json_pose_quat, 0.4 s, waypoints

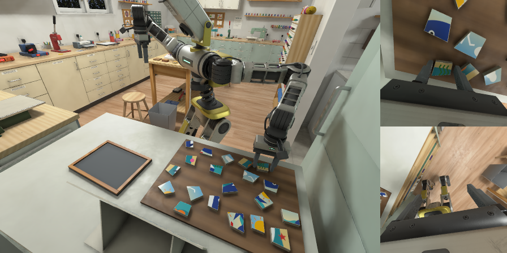R 298 -167 296, 0 0 -100, 0 -100 0, 110. L 52 552 32, 0 0 -100, 69 -72 0, 51. Base. Camera 533 826 510, -40 -73 -55, -89 46 4
{"right": {"position": [0.298, -0.167, 0.296], "rotation": [0.000, -1.000, 0.000, 0.000], "gripper": 0.110}, "left": {"position": [0.052, 0.552, 0.032], "rotation": [0.001, 0.928, 0.372, -0.001], "gripper": 0.051}, "base": [0.000, 0.000, 0.000]}

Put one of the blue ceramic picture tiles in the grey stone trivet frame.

{"left": {"position": [0.052, 0.552, 0.018], "rotation": [0.001, 0.928, 0.372, -0.002]}}
